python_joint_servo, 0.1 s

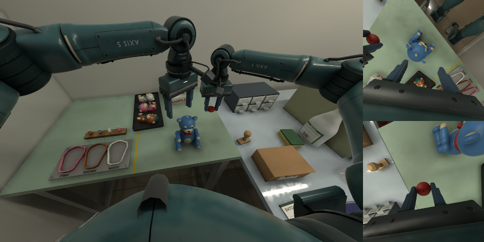R joints 97 43 -95 93 -85 89 -125, 499 -213 115, 1 0 -100, 9 100 0, 35. L joints 106 3 -92 81 -73 92 -69, 427 -61 188, -2 0 -100, -55 84 1, 77. Torso joints 322. Base. Camera 109 -14 452, 70 -12 -71, -17 -99 0
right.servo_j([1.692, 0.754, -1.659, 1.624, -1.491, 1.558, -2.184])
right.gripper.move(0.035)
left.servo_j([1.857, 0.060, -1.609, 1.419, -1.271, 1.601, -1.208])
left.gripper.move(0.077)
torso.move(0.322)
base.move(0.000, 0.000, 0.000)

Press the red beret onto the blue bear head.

right.servo_j([1.806, 0.718, -1.648, 1.647, -1.397, 1.635, -1.799])
right.gripper.move(0.000)
left.servo_j([1.882, 0.239, -1.590, 1.568, -1.252, 1.635, -1.229])
torso.move(0.320)
